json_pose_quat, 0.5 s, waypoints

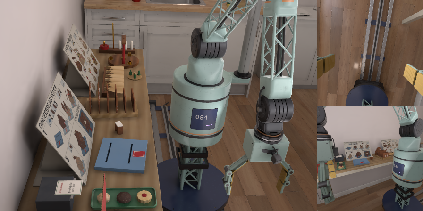R 682 59 67, 0 0 -100, 0 -100 0, 176. Base. Camera 1584 -412 944, -86 11 -50, 9 99 6
{"arm": {"position": [0.682, 0.059, 0.067], "rotation": [0.000, -1.000, 0.000, 0.000], "gripper": 0.176}, "base": [0.000, 0.000, 0.000]}

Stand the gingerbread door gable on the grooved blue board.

{"arm": {"position": [0.682, 0.059, 0.048]}}
